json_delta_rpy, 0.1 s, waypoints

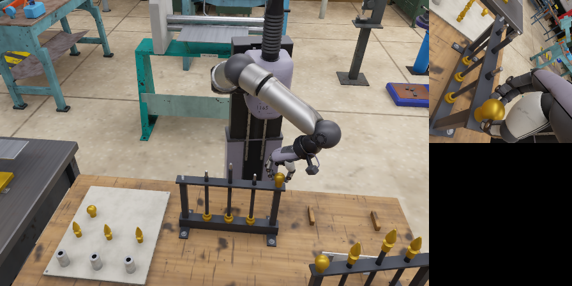R 483 -44 231, 0 0 -100, -53 -85 0, 24, tips 11 18 104, 20 54 105, 5 55 104, -8 36 47. Base. Camera 1177 -276 906, -79 6 -61, 7 100 0

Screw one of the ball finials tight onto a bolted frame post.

{"arm": {"position": {"x": -2.0, "y": 1.2, "z": -0.9}, "rotation": {"roll": 0.1, "pitch": -0.1, "yaw": -61.3}, "grip": 0.11, "thumb": {"thumb_x": 3.0, "thumb_y": 15.8, "thumb_z": -3.8}, "index": {"index_x": -1.2, "index_y": -7.4, "index_z": -2.1}, "middle": {"middle_x": -0.1, "middle_y": -6.7, "middle_z": -2.7}, "ring": {"ring_x": 0.0, "ring_y": -0.7, "ring_z": 0.6}}, "base": {"forward": 0.3, "left": 0.2, "turn_left": 0.0}}
